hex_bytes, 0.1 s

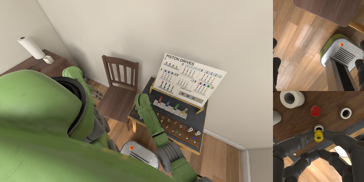R 33 791 287, -1 100 0, 50 0 -87, 10, tips 18 -12 146, 18 14 146, -18 7 146, -18 -4 146. L -338 646 365, 0 100 0, 100 0 4, 126, tips 18 74 147, 18 -74 147, -18 -74 147, -18 74 147. Base. Camera 831, 0 84 55, 100 0 0

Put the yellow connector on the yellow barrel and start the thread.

878850724801801785FFF8007EE80880081C81380081980E8007E7813800800800800800800000800800800800800800800800800800800800800800800
